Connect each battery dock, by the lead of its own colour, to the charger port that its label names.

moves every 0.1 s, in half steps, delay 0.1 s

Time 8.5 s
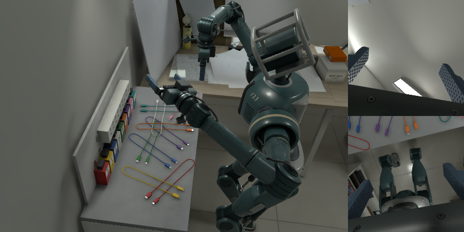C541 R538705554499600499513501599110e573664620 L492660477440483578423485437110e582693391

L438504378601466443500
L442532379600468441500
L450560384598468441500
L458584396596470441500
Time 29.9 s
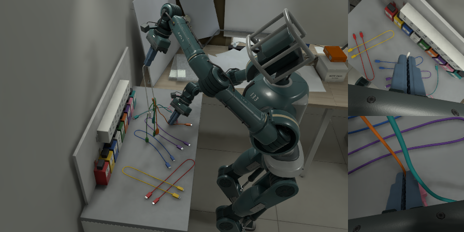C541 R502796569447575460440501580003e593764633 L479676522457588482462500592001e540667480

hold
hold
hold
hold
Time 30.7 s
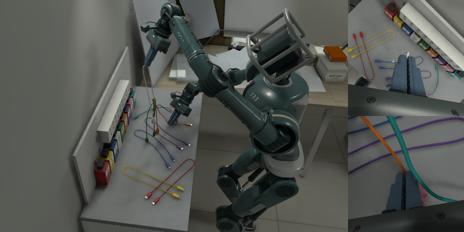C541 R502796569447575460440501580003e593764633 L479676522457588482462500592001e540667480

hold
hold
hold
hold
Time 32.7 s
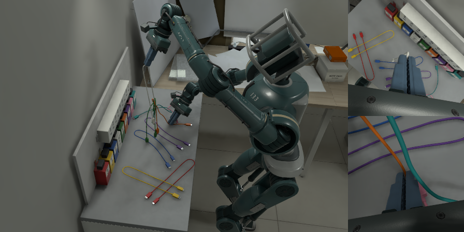C541 R502796569447575460440501580003e593764633 L479676522457588482462500592001e540667480

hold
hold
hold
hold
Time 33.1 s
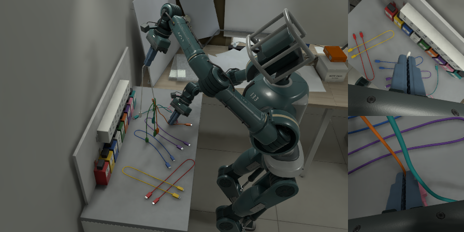C541 R502796569447575460440501580003e593764633 L479676522457588482462500592001e540667480

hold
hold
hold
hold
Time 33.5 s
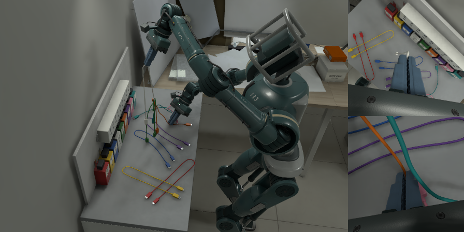C541 R502796569447575460440501580003e593764633 L479676522457588482462500592001e540667480

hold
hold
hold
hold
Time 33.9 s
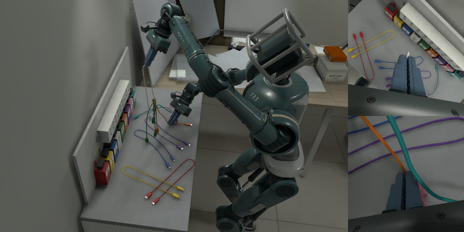C541 R502796569447575460440501580003e593764633 L479676522457588482462500592001e540667480

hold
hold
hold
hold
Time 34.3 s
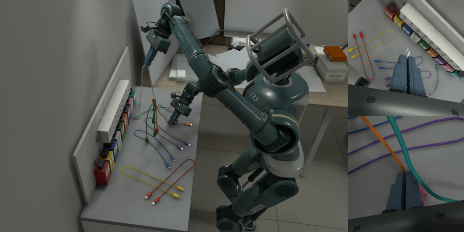C541 R502796569447575460440501580003e593764633 L479676522457588482462500592001e540667480

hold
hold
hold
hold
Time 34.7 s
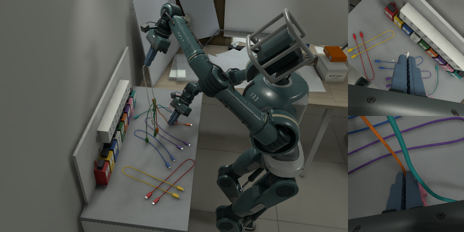C541 R502796569447575460440501580003e593764633 L479676522457588482462500592001e540667480

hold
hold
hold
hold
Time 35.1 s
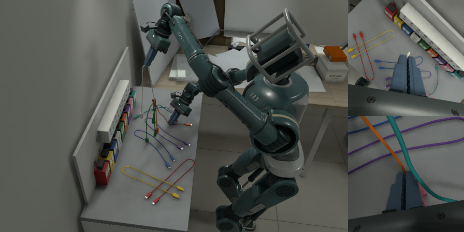C541 R502796569447575460440501580003e593764633 L479676522457588482462500592001e540667480

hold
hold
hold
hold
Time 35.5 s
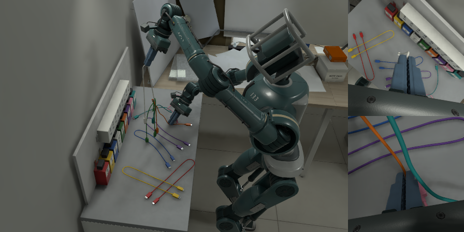C541 R502796569447575460440501580003e593764633 L479676522457588482462500592001e540667480

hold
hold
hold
L499500496
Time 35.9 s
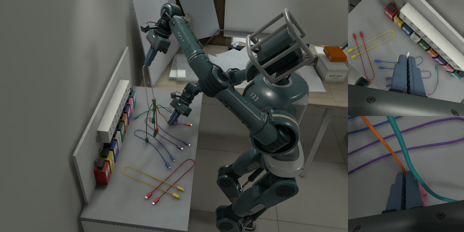C541 R502796569447575460440501580003e593764633 L479676522457588482462500592001e540667480

L499502492
L498502484500500498500
L497502478
L495504474502500498500
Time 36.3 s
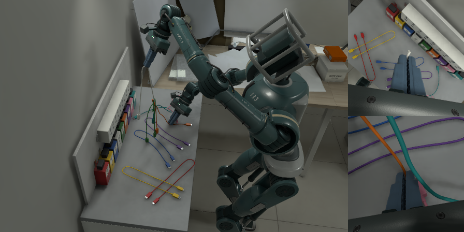C541 R502796569447575460440501580003e593764633 L479676519457589482462500592001e539667477

L494504469501500496500e498496470
L493504463501500496500e501492466
L492504457503500496500e499494462
L489508451503500494500e498498458
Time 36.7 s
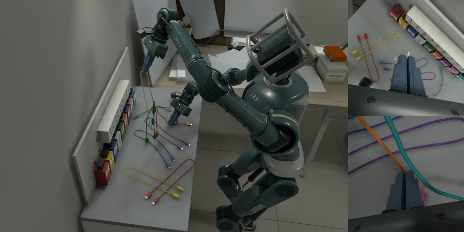C541 R502796569447575459440501580003e593764633 L477677513459590483462500592001e539666472

L487508445503498492500e502498457
L488508439503500492500e498500456
L487508433503500492500e496506454
L484510427503500490500e496510454
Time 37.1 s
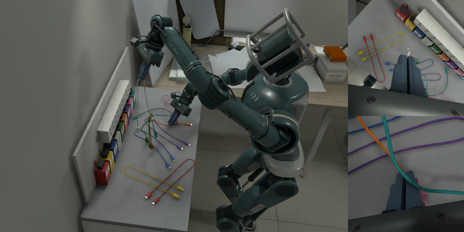C541 R502796569447575460440501580003e593764633 L475679501465592486462500592001e538666463

L484512425505500489500e496512456
L484512423505500489500e496514456
L483512422505500489500e497514462
L484510427503498490500
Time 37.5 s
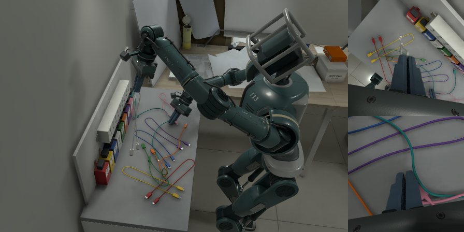C541 R502796569447575460440501580003e593764633 L471681485472595489462500592001e537668453

L487510433503498492500
L488510439503500494500
L488508441503500494500
L489508449501500494500
